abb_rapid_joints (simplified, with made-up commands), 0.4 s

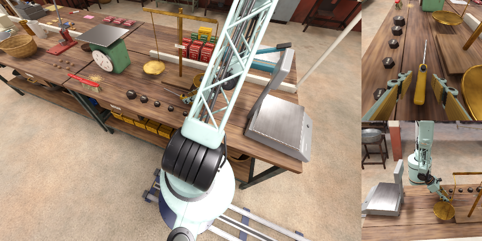R joints 94 47 144 107 44 -15, 220 -499 45, 66 -11 -74, -17 -98 0, 60. Torso joints 150. Base. Camera 8 144 748, 22 -52 -82, -92 -39 0
MoveAbsJ [94.2,47.2,143.8,107.2,44.3,-15.4], v10, fine, tool0;
g_MoveTo 59.7;
Set_torso [149.6];
Set_base [0.0,0.0,0.0];

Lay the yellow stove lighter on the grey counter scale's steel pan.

MoveAbsJ [93.2,48.8,143.6,109.8,44.9,-17.4], v40, fine, tool0;
Set_base [-0.1,-0.1,0.0];
